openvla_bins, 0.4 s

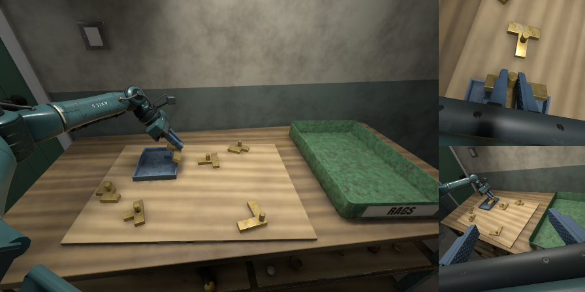R 450 -51 175, -62 -17 77, 77 -32 55, 110. L -141 -7 674, 57 65 51, 11 55 -83, 14. Base. Head 23 35. Camera 467, 0 -82 -57

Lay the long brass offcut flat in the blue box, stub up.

128 128 128 128 128 128 255 115 134 131 136 164 82 0 128 128 128 128 128
